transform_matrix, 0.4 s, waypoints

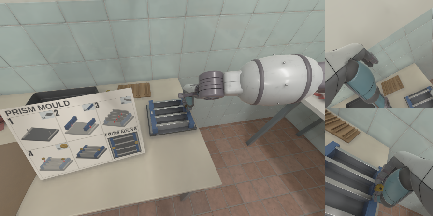R 619 -231 78, 0 1 -100, 99 -11 -1, 19, tips 21 37 153, 29 75 155, 6 76 154. L 664 -72 589, 0 0 -100, -100 0 0, 119, tips 22 14 152, 30 -130 154, 6 -130 154. Base. Head -11 49. Camera 203 -15 575, 65 -13 -75, -20 -98 0
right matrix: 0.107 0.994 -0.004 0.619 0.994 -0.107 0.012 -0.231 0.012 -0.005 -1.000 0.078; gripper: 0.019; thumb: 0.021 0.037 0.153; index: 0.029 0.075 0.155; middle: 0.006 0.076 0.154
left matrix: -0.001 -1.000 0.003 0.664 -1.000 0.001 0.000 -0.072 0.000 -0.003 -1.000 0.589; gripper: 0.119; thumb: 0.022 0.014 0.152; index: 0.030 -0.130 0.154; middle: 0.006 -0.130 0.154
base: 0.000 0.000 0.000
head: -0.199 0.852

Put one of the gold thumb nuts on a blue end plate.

right matrix: 0.571 0.821 -0.005 0.620 0.821 -0.571 0.002 -0.231 -0.001 -0.005 -1.000 0.076; gripper: 0.004; thumb: 0.023 0.062 0.145; index: 0.029 0.060 0.149; middle: 0.007 0.067 0.150
left matrix: -0.001 -1.000 0.002 0.664 -1.000 0.001 0.000 -0.072 0.000 -0.002 -1.000 0.588
head: -0.198 0.853
